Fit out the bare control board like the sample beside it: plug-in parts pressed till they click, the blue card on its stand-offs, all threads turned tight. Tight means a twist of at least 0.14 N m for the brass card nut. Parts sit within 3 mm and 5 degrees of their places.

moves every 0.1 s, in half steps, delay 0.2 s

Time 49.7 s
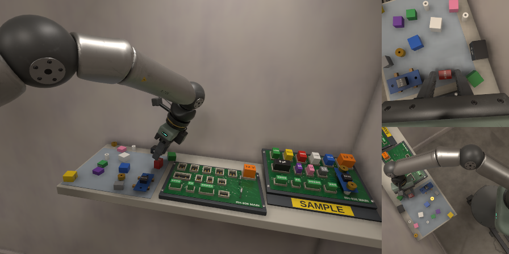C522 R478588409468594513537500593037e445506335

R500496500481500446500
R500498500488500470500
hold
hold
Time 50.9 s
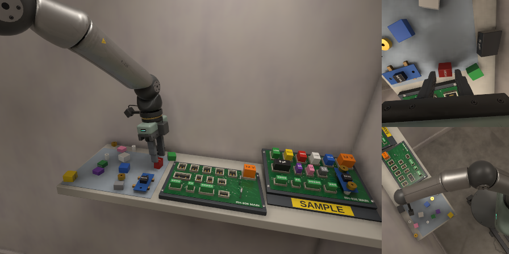C522 R478592409516599494536500593037e424489347

hold
hold
R500500500500500500463
hold
hold
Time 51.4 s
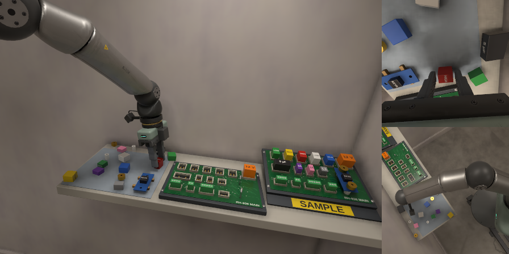C522 R478595408516599494535500594037e425491348

hold
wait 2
R506480500
R517464497500498500500
R544464491501494499500
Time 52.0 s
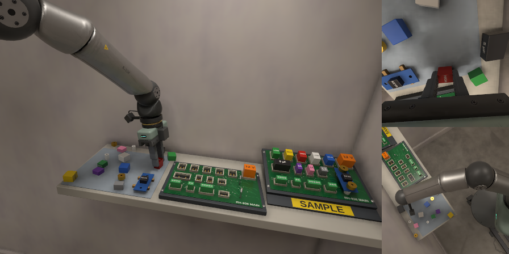C522 R478595408516599494535500594026e425491348

R572476483500490500500
R591490479500488500500
R597498479500486500500
R597500479500486500500
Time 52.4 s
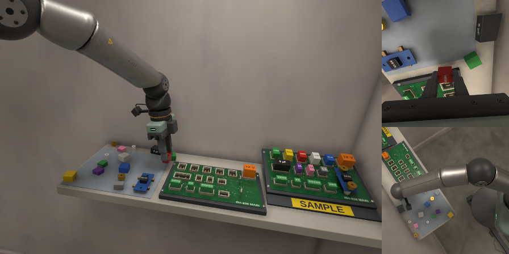C522 R488588406516599495531500595026e428492345

R595500480501488499500
R581500483501488499500
R562500487499492499500
R533500493499496499500
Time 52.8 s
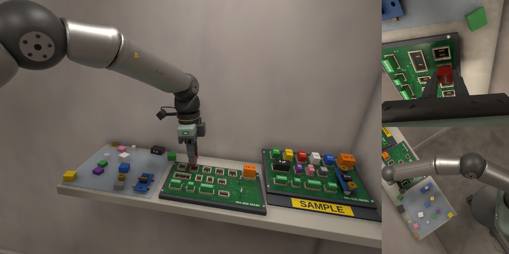C522 R509588402516599497521500598026e439503343

hold
hold
R500500500
R500502500
